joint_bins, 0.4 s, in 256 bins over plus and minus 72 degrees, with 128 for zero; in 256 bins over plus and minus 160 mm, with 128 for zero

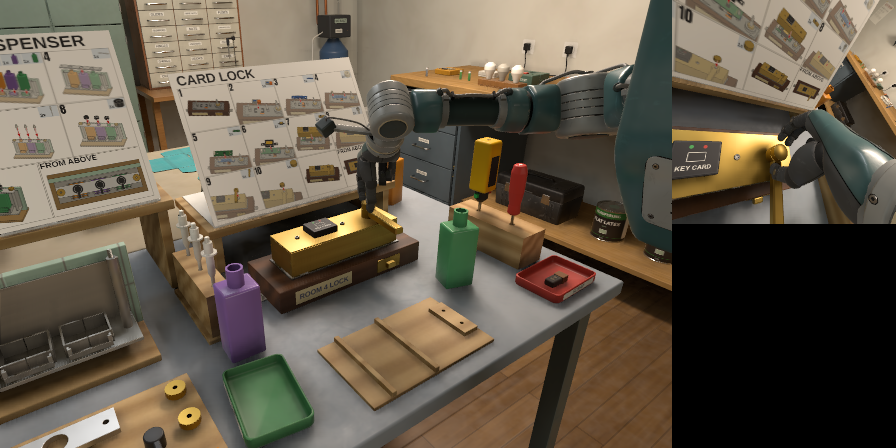R joints 67 18 -79 87 31 -93 91, 613 5 934, 1 0 -100, 90 -43 0, 36, tips 15 22 124, 24 73 125, 6 73 125, -10 41 64, -21 39 58. Torso joints 752. Camera -85 472 1288, 78 -44 -44, -50 -87 -1

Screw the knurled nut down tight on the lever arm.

130 128 130 130 129 126 127 96 128 128 128 128 128 128 128 128 128 128 127 129 128 128 129 128
